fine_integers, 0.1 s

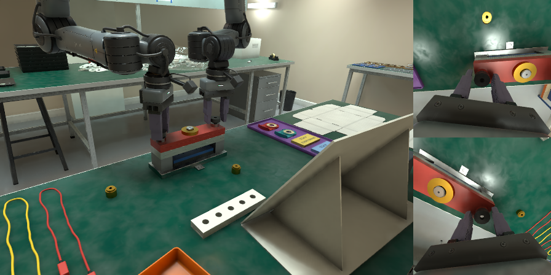R 216 -98 904, 0 0 -100, 68 -73 0, 44. L 212 94 904, 0 0 -100, -24 -97 0, 44. Base. Camera 788 -382 1179, -72 55 -42, 60 80 3
21601,-9825,90420,29212,11471,-24,4426,21240,9386,90421,31176,-3730,17,4357,0,0,0

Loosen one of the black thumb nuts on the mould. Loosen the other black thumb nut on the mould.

21600,-9819,90421,29360,11088,-24,4426,21181,9306,90421,31106,-4274,17,4357,-16,16,-2
